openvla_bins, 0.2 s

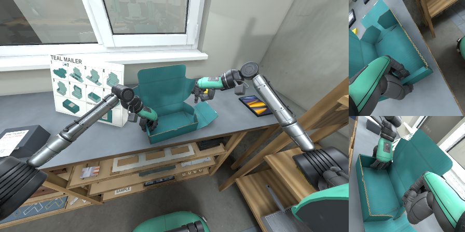R 101 -70 530, -28 60 75, -89 -45 2, 0, tips 21 44 80, 17 47 124, 6 43 75, -10 40 66, -23 39 59. L -129 66 558, -26 74 63, -89 8 -46, 7, tips 15 -36 124, 21 -57 125, 5 -58 125, -12 -57 122, -28 -55 110. Base. Head -12 36. Camera 1261, 3 -70 -71

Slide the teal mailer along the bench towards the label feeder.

145 126 136 123 122 103 0 128 128 128 128 128 128 128 128 128 128 128 128 128 128 128 128 128 128 128 128 128 0 128 128 128 128 128 128 128 128 128 128 128 128 128 128 128 128 128 128 128 128
